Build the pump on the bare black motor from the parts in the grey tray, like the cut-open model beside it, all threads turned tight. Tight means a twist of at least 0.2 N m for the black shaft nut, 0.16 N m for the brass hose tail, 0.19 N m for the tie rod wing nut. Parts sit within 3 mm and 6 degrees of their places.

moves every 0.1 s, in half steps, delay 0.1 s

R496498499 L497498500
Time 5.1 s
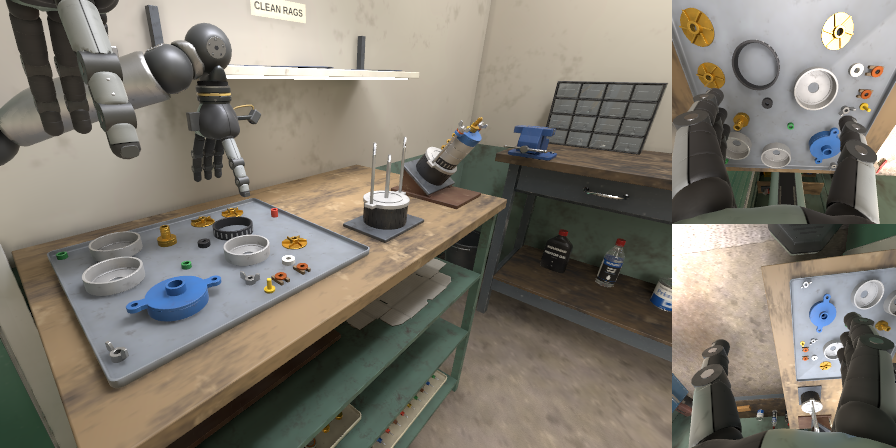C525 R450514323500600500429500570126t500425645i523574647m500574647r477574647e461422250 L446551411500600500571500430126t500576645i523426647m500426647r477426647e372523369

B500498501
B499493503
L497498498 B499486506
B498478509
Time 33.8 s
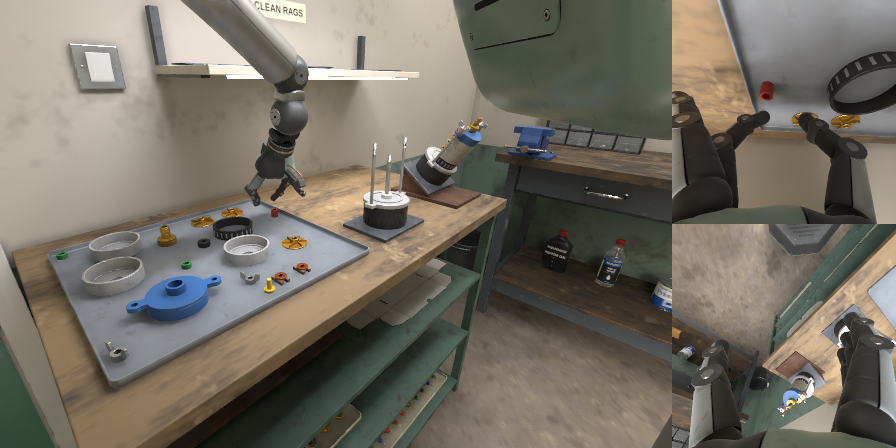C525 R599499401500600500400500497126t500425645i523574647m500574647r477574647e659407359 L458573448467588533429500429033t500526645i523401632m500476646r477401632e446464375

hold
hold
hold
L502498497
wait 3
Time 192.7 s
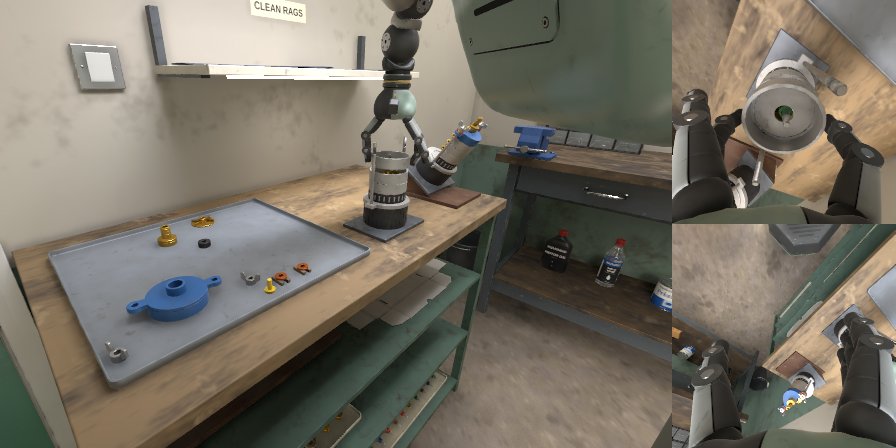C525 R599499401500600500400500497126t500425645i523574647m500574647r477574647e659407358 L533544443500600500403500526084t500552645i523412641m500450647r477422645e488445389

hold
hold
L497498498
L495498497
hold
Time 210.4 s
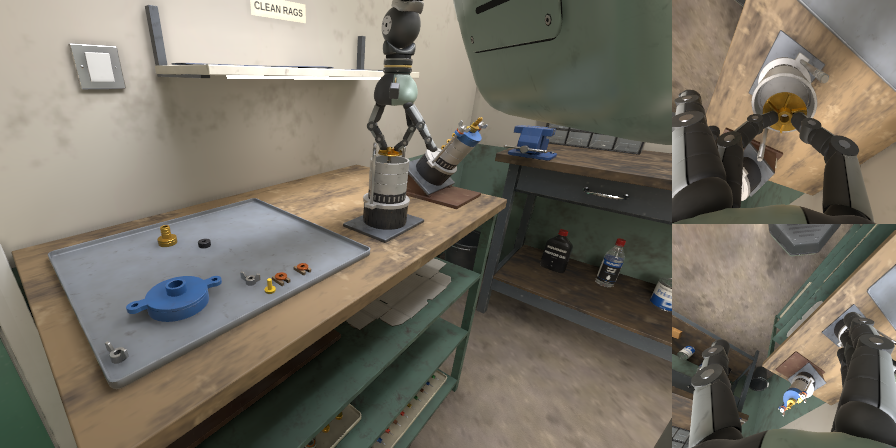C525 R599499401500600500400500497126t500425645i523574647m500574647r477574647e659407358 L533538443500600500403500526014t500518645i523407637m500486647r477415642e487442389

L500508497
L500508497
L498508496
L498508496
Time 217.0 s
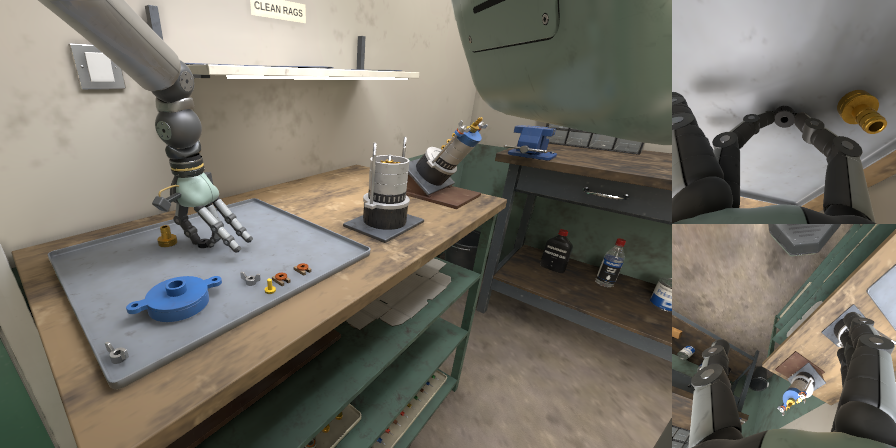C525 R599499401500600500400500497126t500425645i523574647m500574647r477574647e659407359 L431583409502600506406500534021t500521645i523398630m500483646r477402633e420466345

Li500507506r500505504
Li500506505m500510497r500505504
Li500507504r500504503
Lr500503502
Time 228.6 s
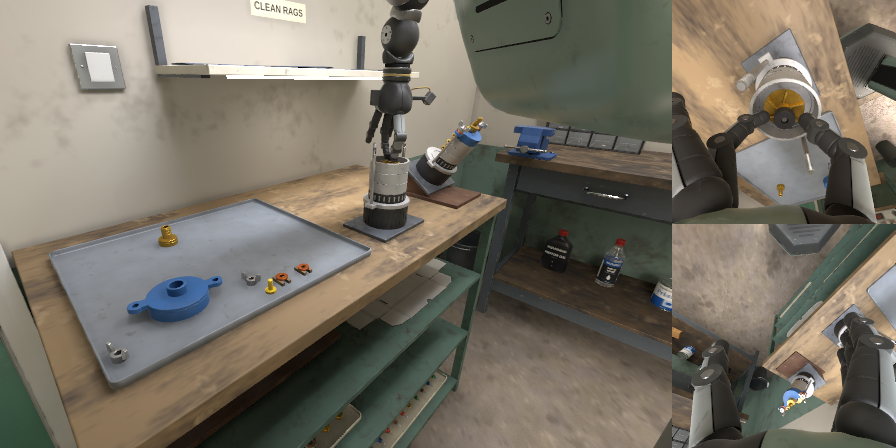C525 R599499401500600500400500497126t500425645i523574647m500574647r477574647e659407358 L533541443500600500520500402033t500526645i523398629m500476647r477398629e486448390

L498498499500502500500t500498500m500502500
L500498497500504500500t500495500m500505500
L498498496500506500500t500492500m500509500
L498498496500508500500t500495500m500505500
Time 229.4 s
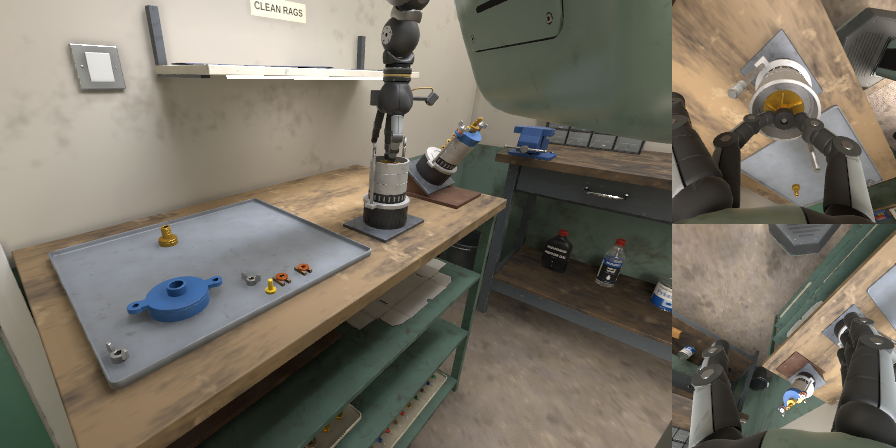C525 R599499401500600500400500497126t500425645i523574647m500574647r477574647e659407358 L533542443500600500501500400021t500521645i523398629m500483647r477398629e486447390

L500496497500594500500t500488495i500506505m500518492r500506505
L501496496500606500500t500486495i500506505m500518493r500506505
L500496497501614498500i500506505r500506505e519472497
L500496497500614497500i500507505r500507505
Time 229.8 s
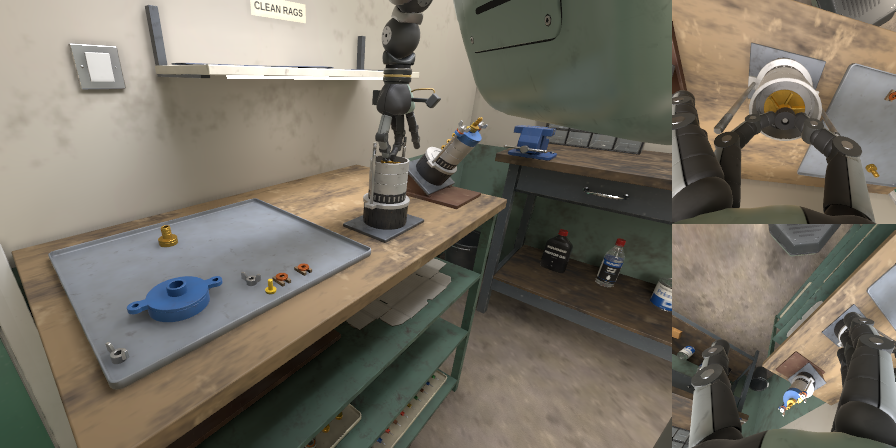C525 R599499401500600500400500497126t500425645i523574647m500574647r477574647e659407358 L533542443500600500434500425018t500520645i523404635m500485646r477405635e488443389

L500496497498614499500i500507505m500517493r500507504
L500496497500614500500r500507504e516490499
L500496497500612500500i500505503r500507504e506498499
L500498497500614500500t500487495i500503502r500507504e504502501
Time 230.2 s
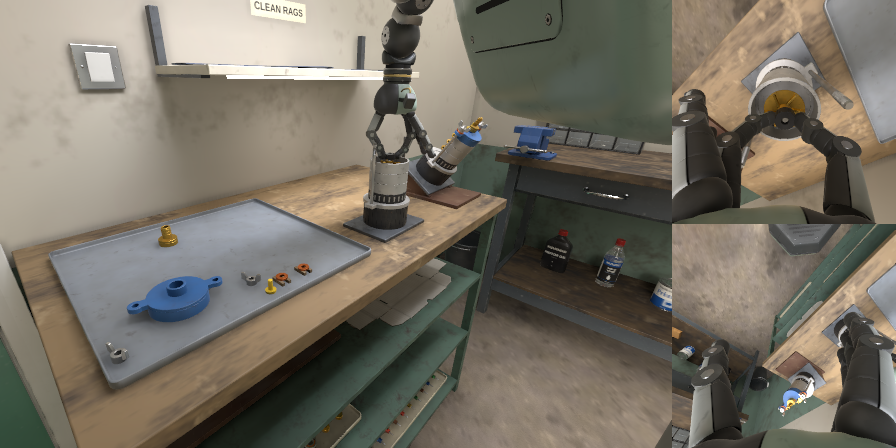C525 R599499401500600500400500497126t500425645i523574647m500574647r477574647e659407358 L533542442500600500400500501018t500520645i523411640m500484646r477413640e491437388

L500498497500614500500r500507504
L500496497498614499500i500502501e506498499
L500496497498612499500e499510502
L500498497501614498500e498510503
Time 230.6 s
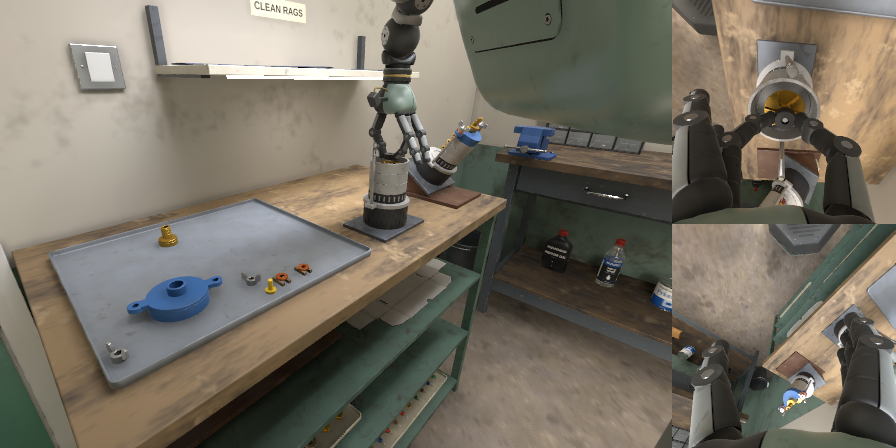C525 R599499401500600500400500497126t500425645i523574647m500574647r477574647e659407358 L533542442500600500435500576018t500520645i523414642m500484646r477420644e491436388

L500498497501614498500i500502501r500502500
L500496497500612500500e507498500
L500496497500614500500e503508502
L500498497498616499500e503508502
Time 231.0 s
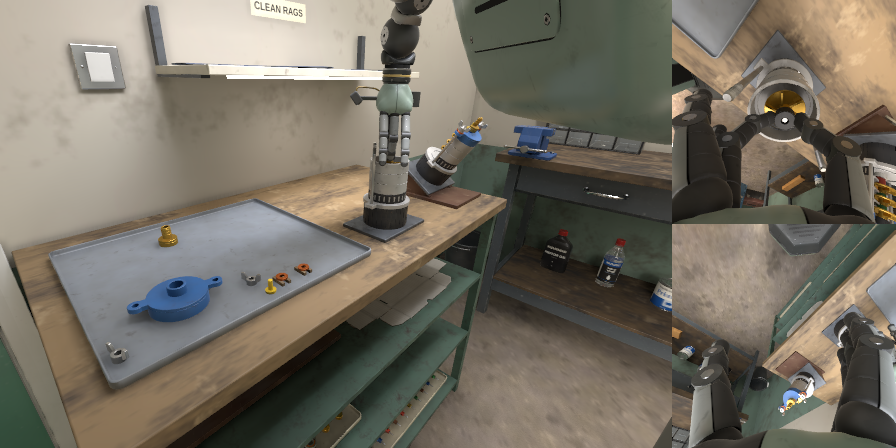C525 R599499401500600500400500497126t500425645i523574647m500574647r477574647e659407358 L533542442500600500515500599018t500519645i523416643m500484646r477422645e491436387

L500496497498614499500e506504502
L500496497500614500500e507498500
L500498497501614498500e504500501
L500496497500614500500e503506502
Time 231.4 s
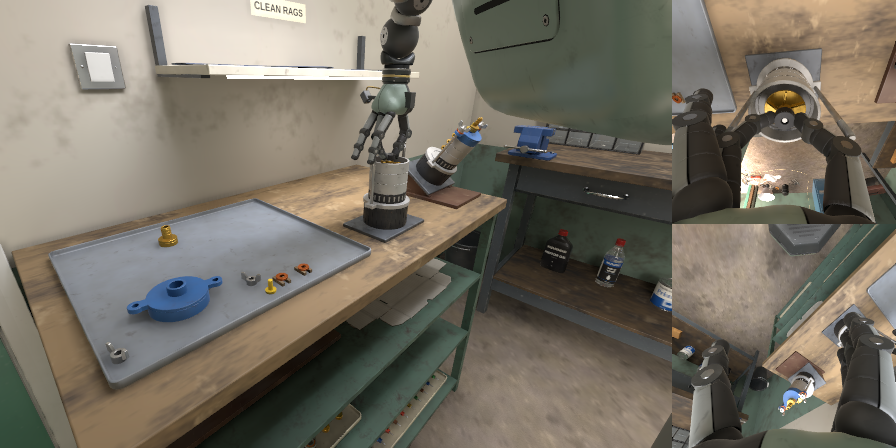C525 R599499401500600500400500497126t500425645i523574647m500574647r477574647e659407358 L532542443500600500585500552018t500519644i523416643m500484646r477422645e491436387

L500496497500612500500e506504502
L500498497498614499500e506504502
L500496497498616499500e506504502
L500496497500610500500
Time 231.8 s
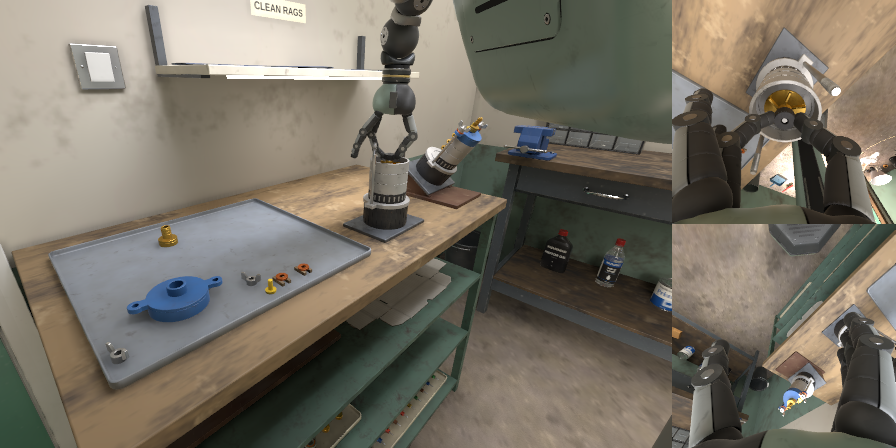C525 R599499401500600500400500497126t500425645i523574647m500574647r477574647e659407358 L533542443500600500596500470018t500519644i523417643m500484646r477422645e491436387

L500498497501590498500
L500496497500562500500
L498496496500534500500
hold
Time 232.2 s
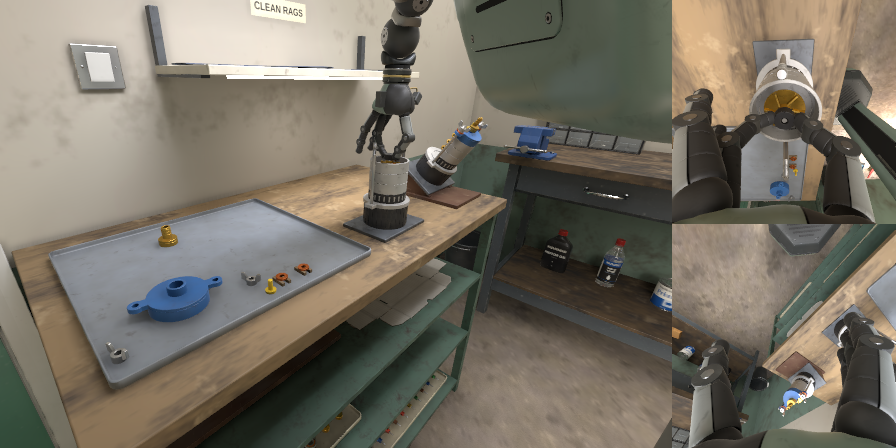C525 R599499401500600500400500497126t500425645i523574647m500574647r477574647e659407358 L533542443499600500562501422018t500519644i523417643m500484646r477422645e493433387

hold
hold
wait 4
L498496496498498499500t500494498m500509497
L498496496498494499500t500499500m500501500
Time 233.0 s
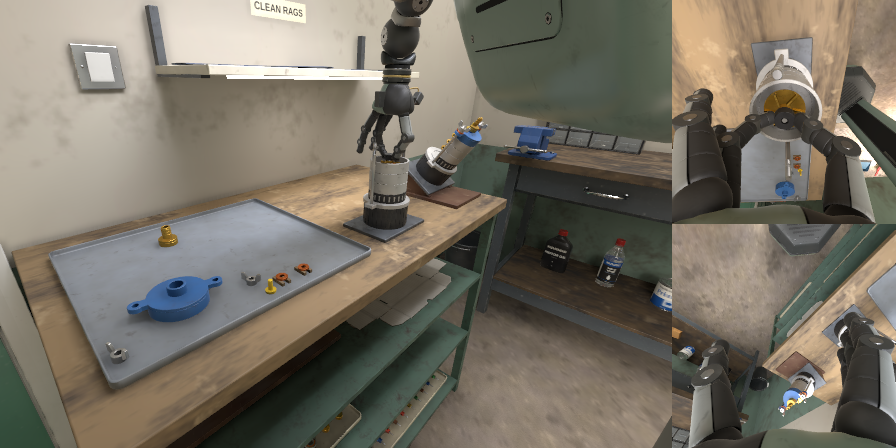C525 R599499401500600500400500497126t500425645i523574647m500574647r477574647e659407358 L533542443500600500561500421018t500519644i523417643m500484646r477422645e493433387

L498496496500484500500t500501500m500499500
L498496496502470501500
L498496496500448500500t500501499m500500499
L498498496500426500500t500501500i500499499m500499500r500498499e484532509
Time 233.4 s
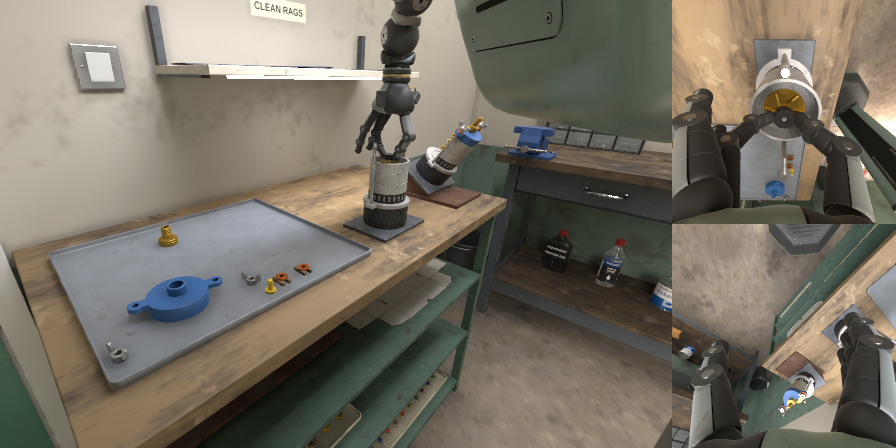C525 R599499401500600500400500497126t500425645i523574647m500574647r477574647e659407358 L533542443500600500571500429022t500521645i523417643m500482647r477422645e493433387

L498500496500408500500t500505500i500498499m500495500r500497499
L498500496502394501500t500507500i500489493m500494500r500487493
L500498497502388501500t500506500i500487491r500484491
L499498494500386500500t500502500i500489492m500497500r500484490
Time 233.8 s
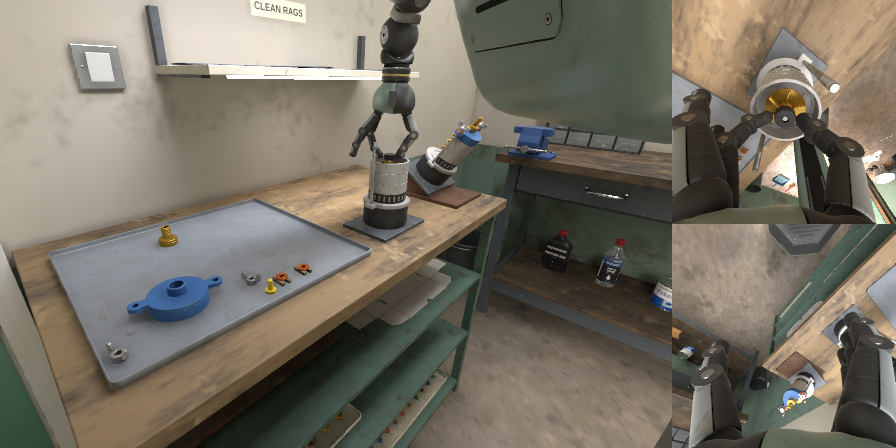C525 R599499401500600500400500497126t500425645i523574647m500574647r477574647e659407358 L532541442500600500599500489029t500524645i523414641m500478647r477418643e488440388

L501498496500386500500i500490492m500499500r500487491
L500500497502388501500i500493494r500491493
L500500497502388501500i500495496e504522505
L500498497500386500500e506506502
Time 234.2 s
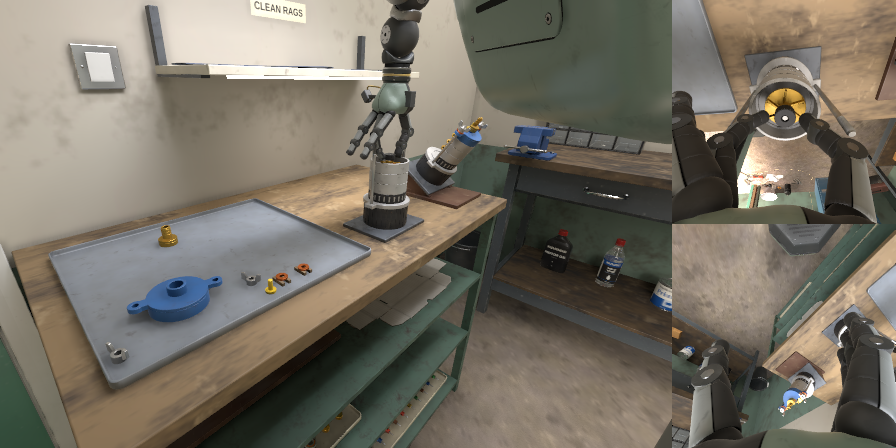C525 R599499401500600500400500497126t500425645i523574647m500574647r477574647e659407358 L533541442500600500574500568034t500527645i523401632m500475647r477401632e486446389

L501498496500386500500i500498499e504502501
L501498496502386501500r500499499e504502501
L500498497502386501500e509498501
L498498499500386500500e509500501
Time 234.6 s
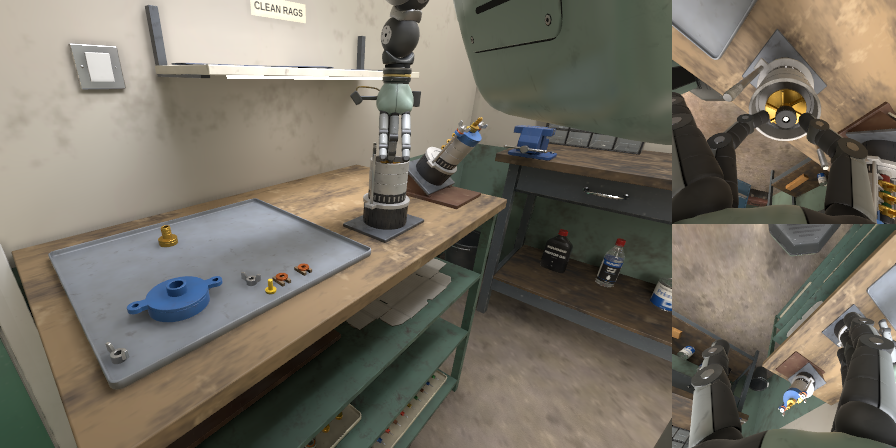C525 R599499401500600500400500497126t500425645i523574647m500574647r477574647e659407358 L533542442500600500496500600034t500527645i523397629m500475647r477398630e485447389

L498498499500388500500i500499499e509502501
L500500497500386500500e510504502
L501498498500384500500e506504502
L500498497500384500500e506504502
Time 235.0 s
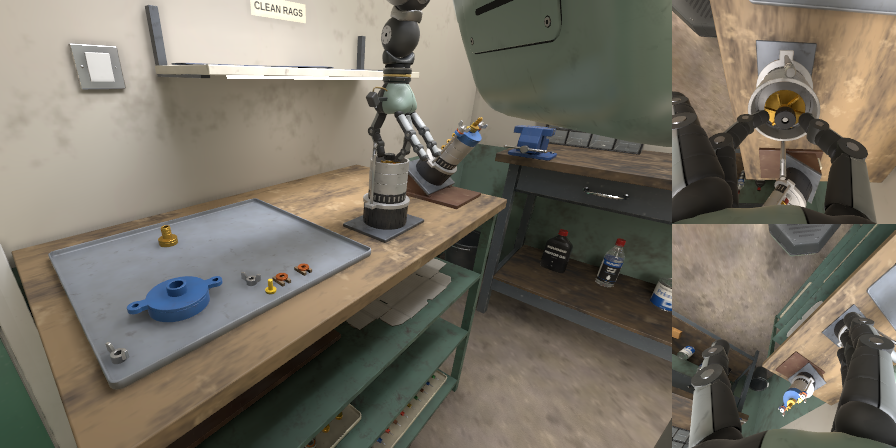C525 R599499401500600500400500497126t500425645i523574647m500574647r477574647e659407358 L533542442500600500422500563034t500527645i523399630m500475647r477398629e486446389

L498498499502386501500e506506502
L498498499502388501500e506506502
L497498498500386500500e509500501
L498498496500386500500e507496500
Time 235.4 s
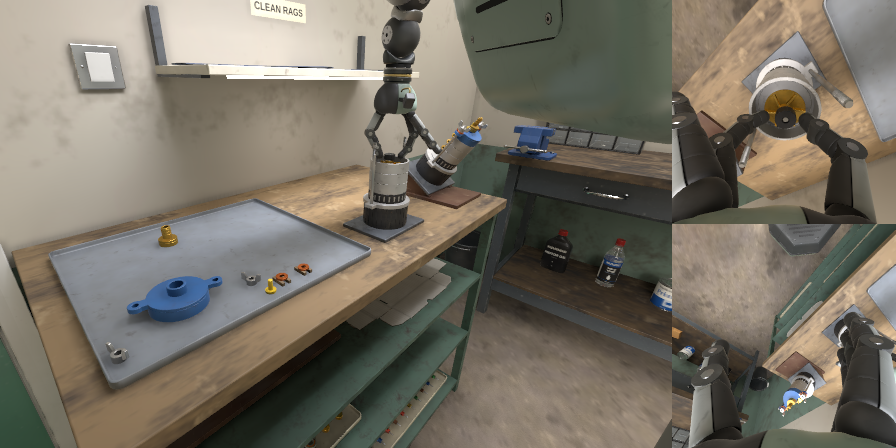C525 R599499401500600500400500497126t500425645i523574647m500574647r477574647e659407358 L533542443500600500402500481034t500527645i523399630m500475647r477398629e486447390

L500498497502388501500e506506502
L500498497502388501500e506506502
L497500498500384500500
L497498498500390500500e499512502
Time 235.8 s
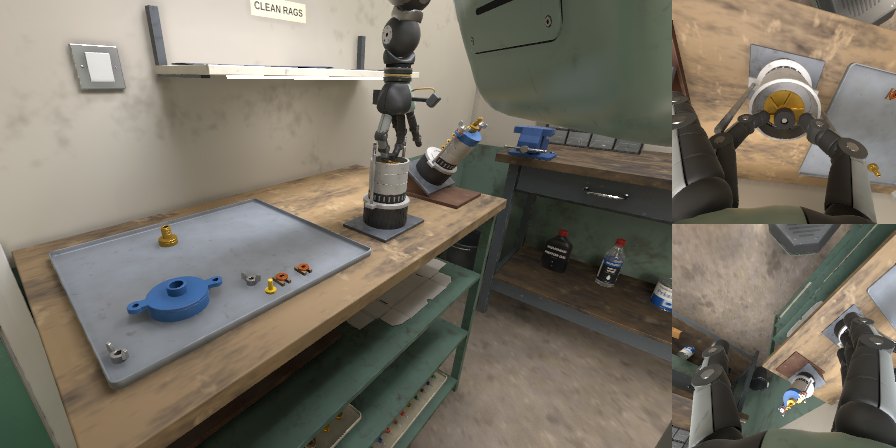C525 R599499401500600500400500497126t500425645i523574647m500574647r477574647e659407358 L533542443500600500451500413033t500527645i523399630m500476647r477398629e486446390

L497500498500412500500e504500501
L500498497502438501500
L500498497502468501500
L498498496500488500500
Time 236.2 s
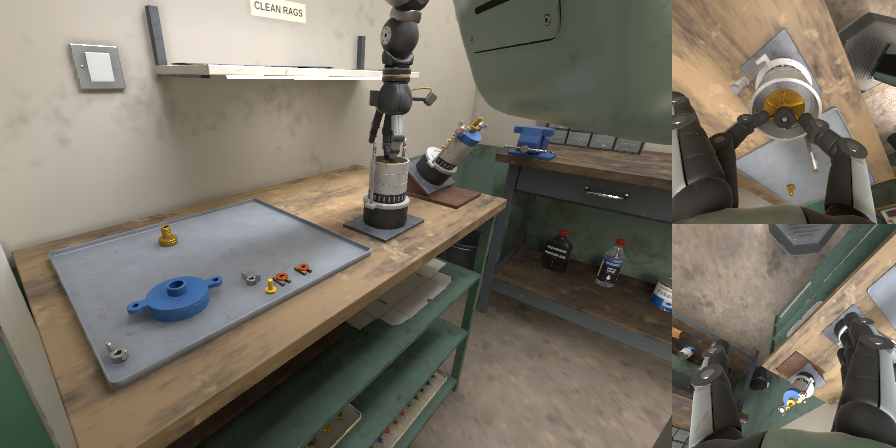C525 R599499401500600500400500497126t500425645i523574647m500574647r477574647e659407358 L533542443500600500515500401034t500527645i523399630m500475647r477398629e486448390

hold
hold
hold
hold
L500500497
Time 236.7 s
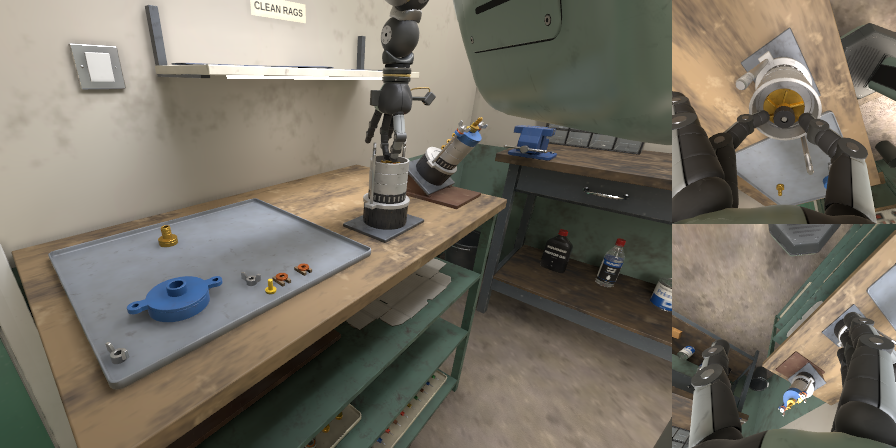C525 R599499401500600500400500497126t500425645i523574647m500574647r477574647e659407358 L533542443500600500521500402034t500527645i523399630m500475647r477398629e486448390

hold
hold
hold
L500498497500504500500t500497500m500504500
L500498497500506500500t500493500m500507500
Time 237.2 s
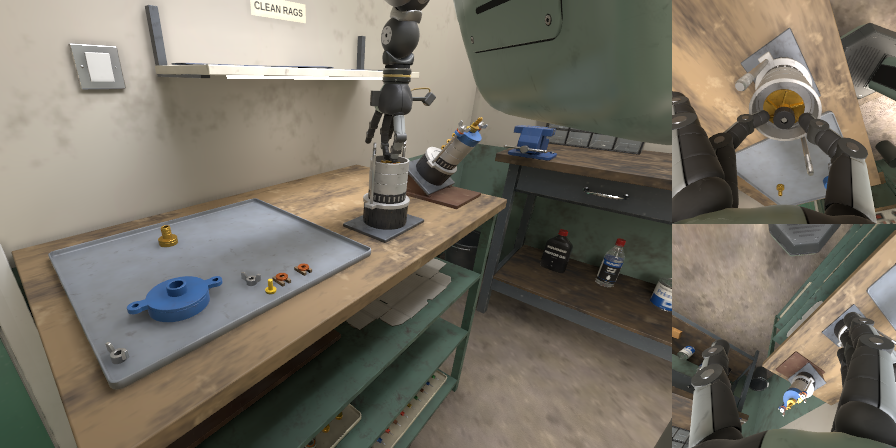C525 R599499401500600500400500497126t500425645i523574647m500574647r477574647e659407358 L533542443500600500520500402034t500527645i523399630m500475647r477398629e486448390

L500498497501506498500t500490500m500510500
L498498496501506498500t500495500m500505500
L497498498500514500500t500498500
L498500499500528500500t500496498i500500499m500508497r500501501
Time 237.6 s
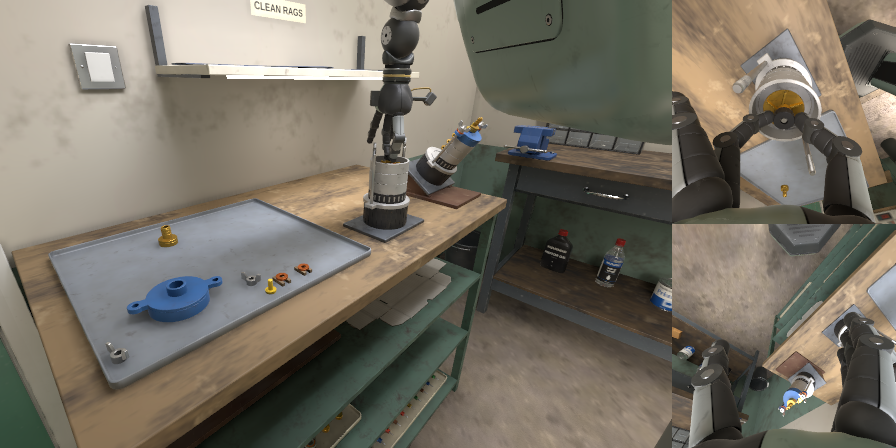C525 R599499401500600500400500497126t500425645i523574647m500574647r477574647e659407358 L533542443500600500516500401022t500521645i523399630m500481647r477398629e485448390

L500500497500552500500t500491497i500503502m500515494r500505504
L500498497500574500500t500489496i500506505m500517493r500506505e516480499
L500498497500594500500t500491497i500506505m500513495r500506505
L501498496500608500500t500490496i500505504m500514494r500506505
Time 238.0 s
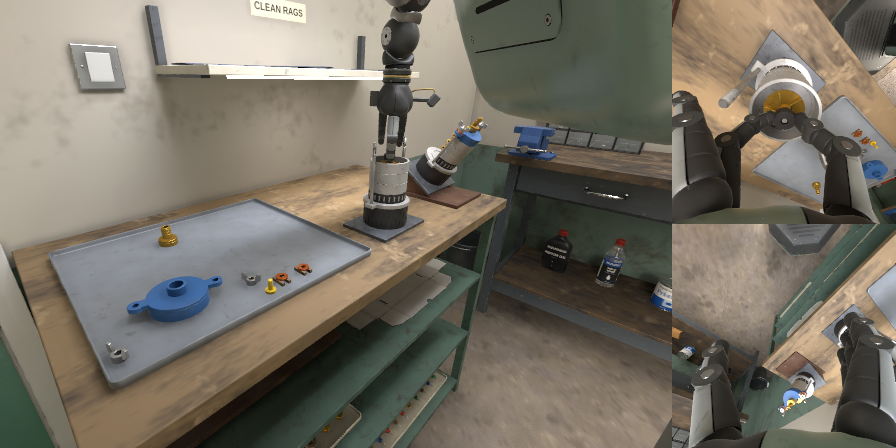C525 R599499401500600500400500497126t500425645i523574647m500574647r477574647e659407358 L533542443500600500479500402018t500520645i523404635m500484646r477401632e487446389

L501496496498610499500t500489496i500504503m500516494r500506505e518474495
L500498497498614499500t500488495m500517493r500507505
L500498497498614499500r500507504
L500496497501612498500i500502501r500507504
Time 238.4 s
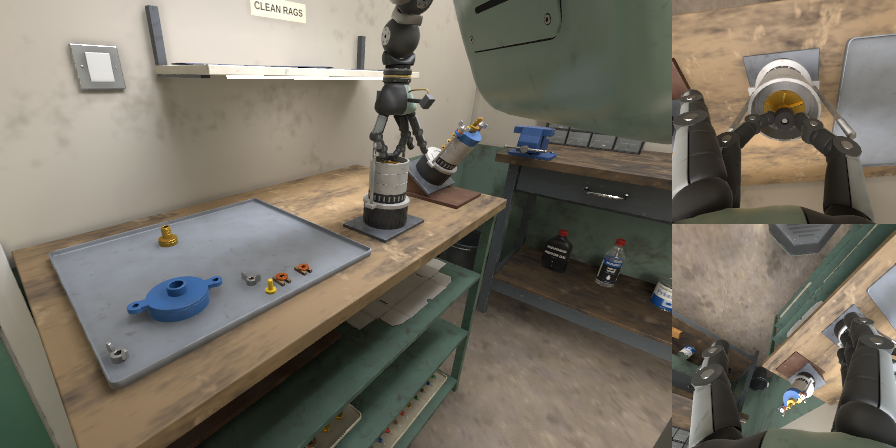C525 R599499401500600500400500497126t500425645i523574647m500574647r477574647e659407358 L533542443500600500414500450018t500520645i523409639m500484646r477408637e490439388

L500496497501614498500r500507504e506496499
L498496496500616500500r500507504e503506502
L498498496498614499500i500503501r500507504e504502501
L500498497498614499500i500504502e506504502
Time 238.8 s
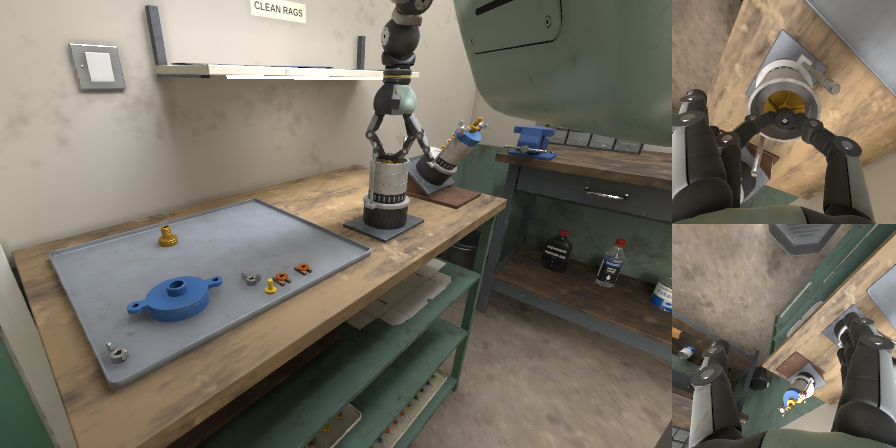C525 R599499401500600500400500497126t500425645i523574647m500574647r477574647e659407358 L533542442500600500405500532018t500520644i523412640m500484646r477416642e490437388

L500496497500614500500i500505503r500504502e504504501
L500496497500612500500i500506503e506498499
L500498497500614500500e504502501
L500498497498616499500e504502501
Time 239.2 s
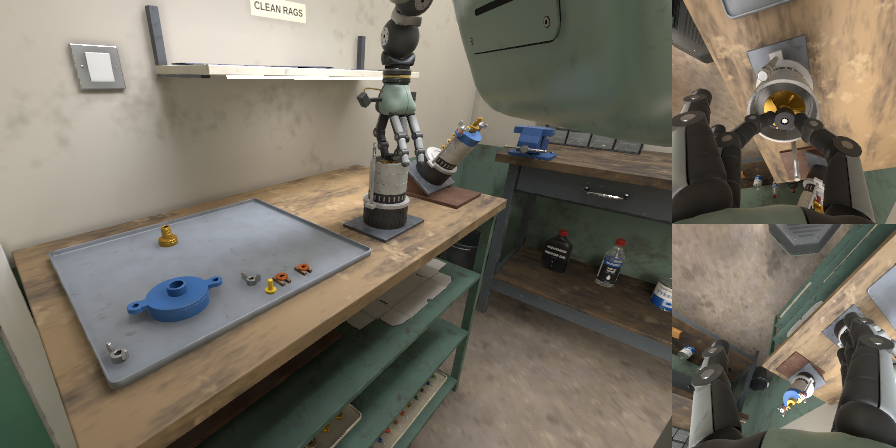C525 R599499401500600500400500497126t500425645i523574647m500574647r477574647e659407358 L533542442500600500462500593018t500519644i523417643m500484646r477421645e491437388

L498496496498614499500i500503501r500501500e503500500
L498496496501614498500e504500501
L500498497501612498500e504502501
L498496496500614500500e506504502
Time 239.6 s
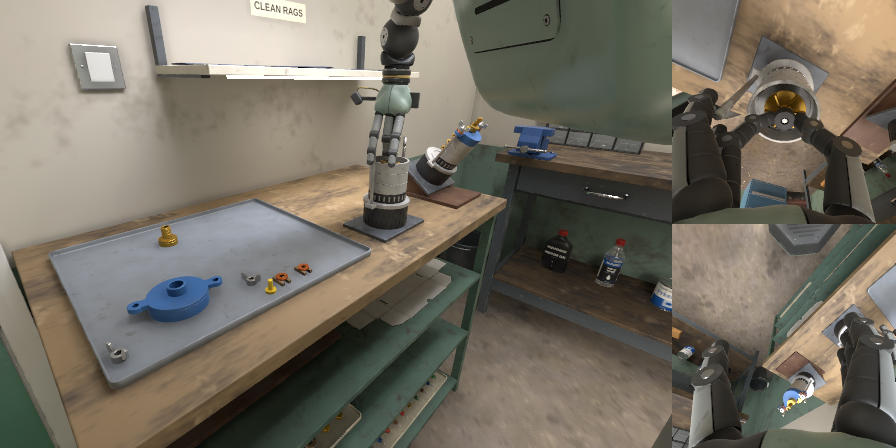C525 R599499401500600500400500497126t500425645i523574647m500574647r477574647e659407358 L532542442500600500546500589018t500519644i523421645m500484646r477423645e491436387

L500496497500612500500e505506503
L500498497498614499500e505508503
L500498497498614499500e504504501
L500496497500614500500e504504501
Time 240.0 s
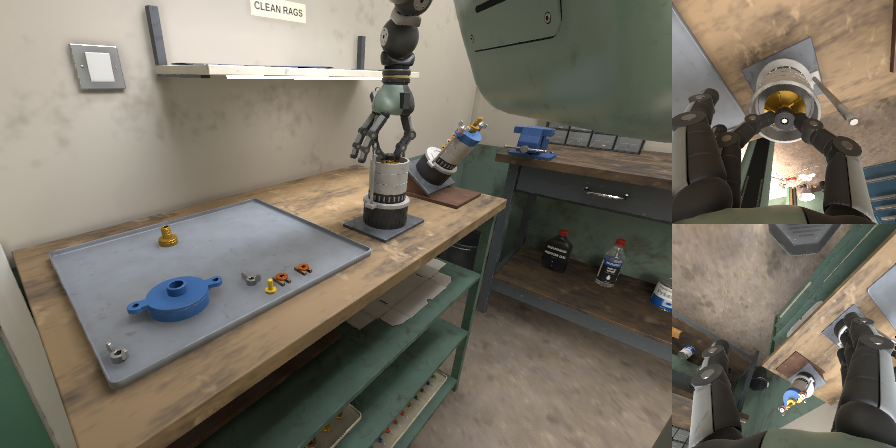C525 R599499401500600500400500497126t500425645i523574647m500574647r477574647e659407358 L532542443500600500597500523018t500519644i523422645m500484646r477422645e491436388

L500496497500614500500e504502501
L500498497498612499500
L498496496498590499500
L498496496501564498500
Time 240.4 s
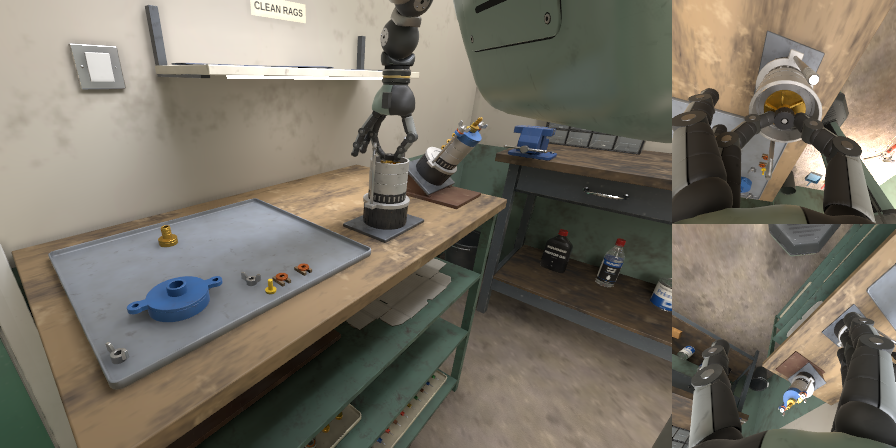C525 R599499401500600500400500497126t500425645i523574647m500574647r477574647e659407358 L533542443500600499582500442018t500519644i523422645m500484646r477422645e492435387

L498498496501534498500
hold
Lt500490497i500501500m500515494
Lt500489496m500517493
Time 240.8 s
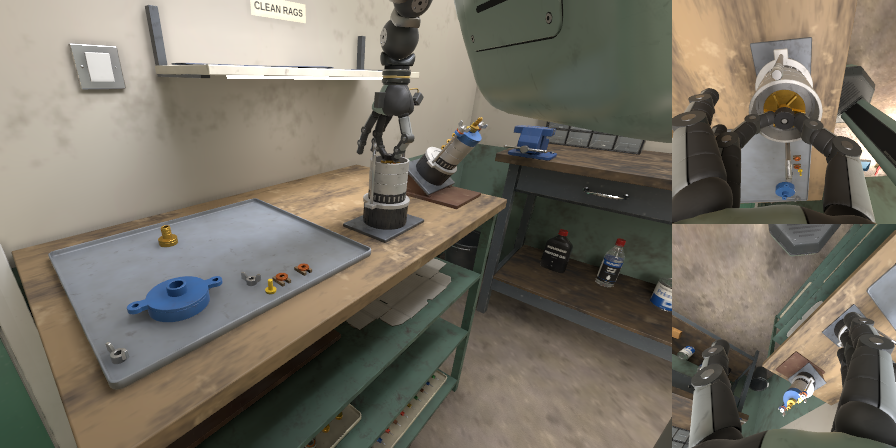C525 R599499401500600500400500497126t500425645i523574647m500574647r477574647e659407358 L533542443500600500561500420018t500519644i523422645m500484646r477422645e493433387

Lt500492497m500513495
L498496496500498500500t500497499i500499500m500505499
L498496496500494500500t500501500m500499500
L498498496500482500500
L498498496500470500500t500501500
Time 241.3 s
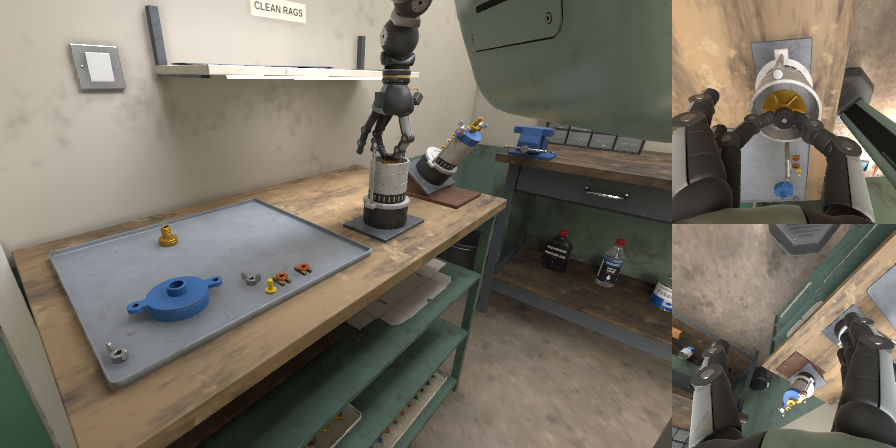C525 R599499401500600500400500497126t500425645i523574647m500574647r477574647e659407358 L533542443500600500562500422020t500520644i523422645m500483647r477422645e493433387

L498498499500450500500t500501500m500500499
L500498497502426501500t500503500m500498500
L500500497502406501500t500506500i500492496m500494500r500492496
L498500496500394500500t500506500i500486492m500493500r500484491
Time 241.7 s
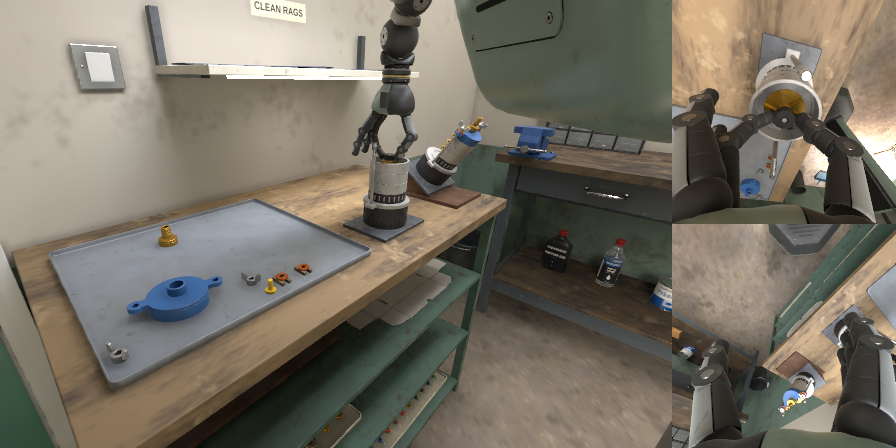C525 R599499401500600500400500497126t500425645i523574647m500574647r477574647e659407358 L533542443500600500587500451024t500522645i523422645m500481646r477422645e491436387

L498498496500388500500t500503500i500484491m500496500r500483490
L499498494500388500500i500485490r500485490
L501498496502388501500i500489491r500489492
L500498497502386501500i500494495r500492494
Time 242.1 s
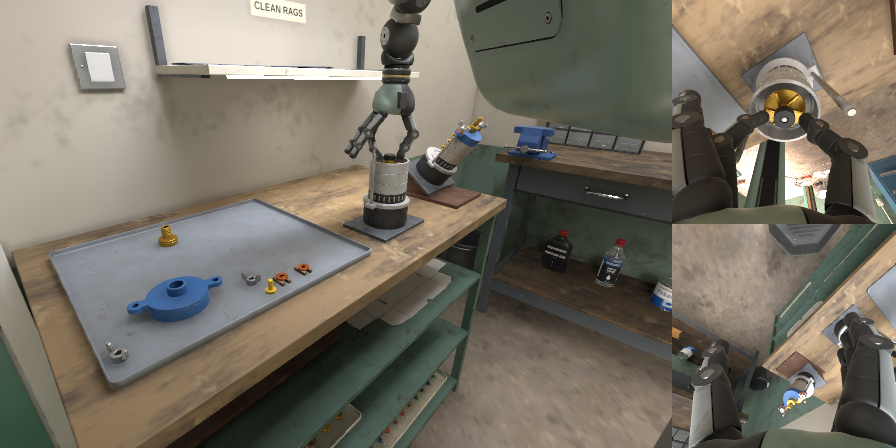C525 R599499401500600500400500497126t500425645i523574647m500574647r477574647e659407358 L533542442500600500595500531034t500527645i523405636m500475647r477406636e487442389

L500498497500386500500
L500500497500386500500i500497498r500498498e505514503
L500502497499386502500i500496496e512498501
L501498496500388500500
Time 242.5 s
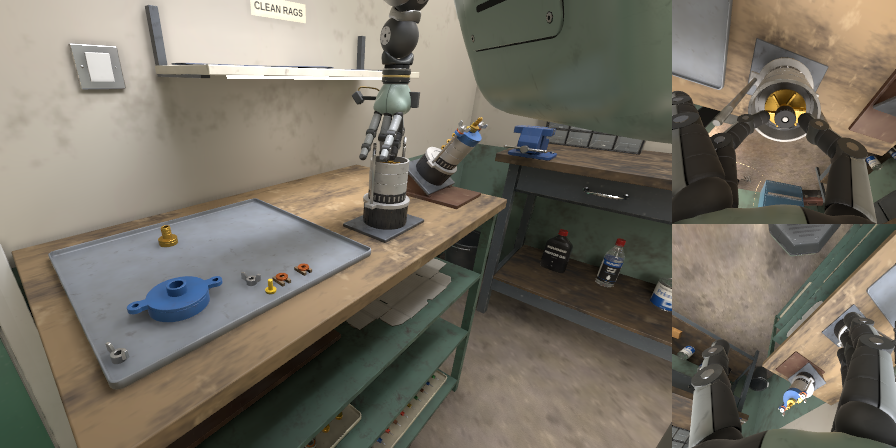C525 R599499401500600500400500497126t500425645i523574647m500574647r477574647e659407358 L532542442500600500538500593032t500526645i523400632m500476646r477398630e485447390

L502496497502388501500r500497498e504504501
L500498497500386500500e512496501
L500498497500386500500r500497497e513498502
L498498499502386501500r500499499e510502502
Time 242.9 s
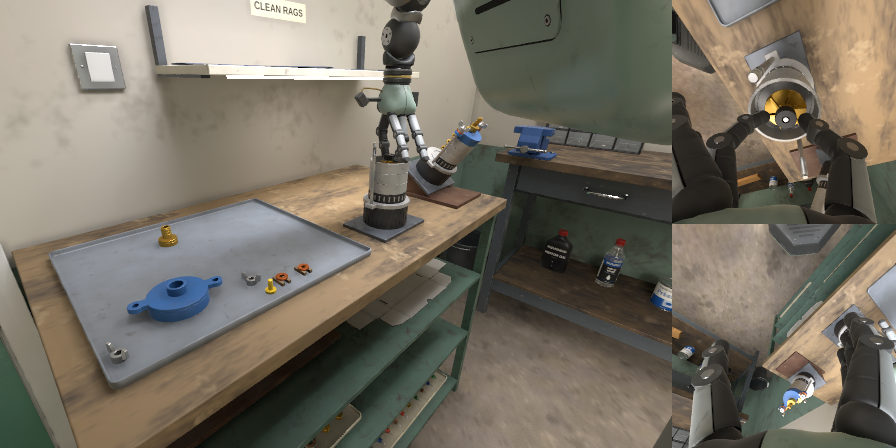C525 R599499401500600500400500497126t500425645i523574647m500574647r477574647e659407358 L533542442500600500455500589033t500526645i523398629m500476646r477398630e486447390

L498498499502386501500e506504502
L498498499500386500500e506506502
L498498499500384500500e504504501
L500498497500388500500e506506502
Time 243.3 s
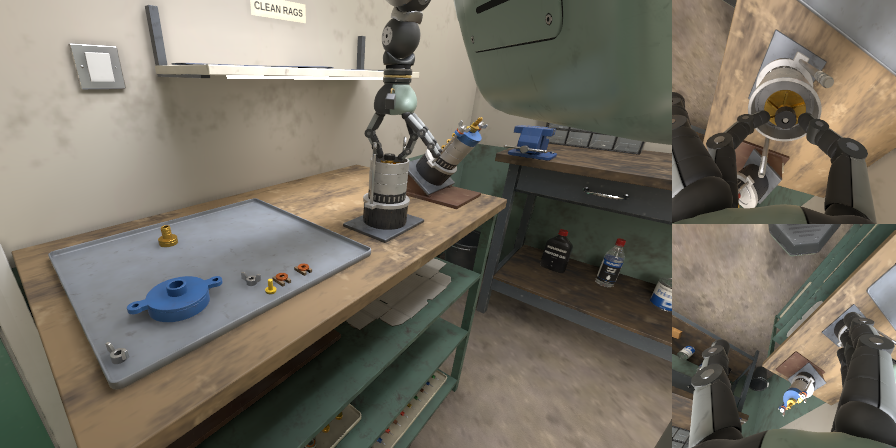C525 R599499401500600500400500497126t500425645i523574647m500574647r477574647e659407358 L533542443500600500403500523033t500526645i523397629m500476646r477397629e486447390

L498498496502388501500e506504502
L497500498502386501500e509498501
L497498498500386500500e509500501
L500498497500386500500e504504501
